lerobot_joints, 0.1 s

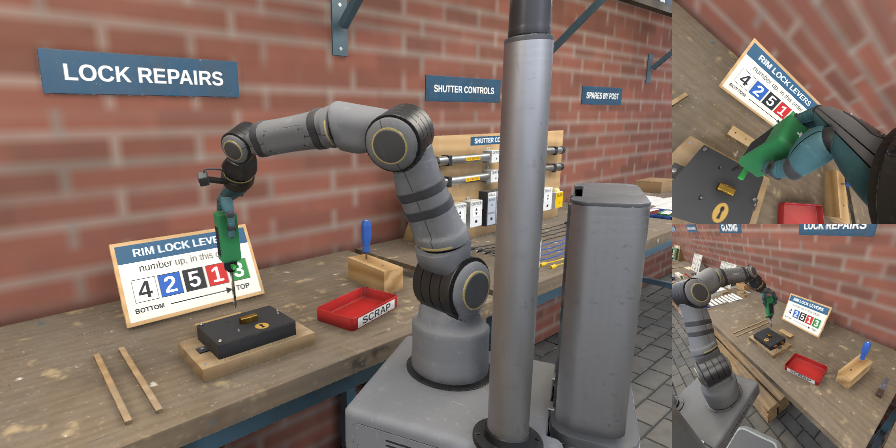R joints 117 -17 115 90 -8 52 42, 537 12 1148, 2 1 -100, 82 -58 1, 37, tips 13 13 105, 19 62 105, 5 63 105. Torso joints 572. Base. Camera -126 743 1352, 47 -86 -20, -88 -47 -3
{"j1.pos": 116.5, "j2.pos": -16.9, "j3.pos": 114.6, "j4.pos": 89.9, "j5.pos": -8.0, "j6.pos": 52.1, "j7.pos": 42.2, "grip.pos": 46, "thumb_x.pos": 12.9, "thumb_y.pos": 13.2, "thumb_z.pos": 104.8, "index_x.pos": 19.2, "index_y.pos": 62.4, "index_z.pos": 105.4, "middle_x.pos": 5.4, "middle_y.pos": 63.1, "middle_z.pos": 105.1, "t1.pos": 572.1, "forward.pos": 0.0, "left.pos": 0.0, "turn_left.pos": 0.0}

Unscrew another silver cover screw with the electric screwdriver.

{"j1.pos": 125.9, "j2.pos": -27.4, "j3.pos": 122.1, "j4.pos": 78.3, "j5.pos": 1.7, "j6.pos": 55.2, "j7.pos": 41.4, "grip.pos": 27, "thumb_x.pos": 13.9, "thumb_y.pos": 30.7, "thumb_z.pos": 101.7, "index_x.pos": 18.8, "index_y.pos": 54.0, "index_z.pos": 104.0, "middle_x.pos": 5.1, "middle_y.pos": 54.7, "middle_z.pos": 103.0, "t1.pos": 572.0, "forward.pos": 0.1, "left.pos": 0.0, "turn_left.pos": 0.0}
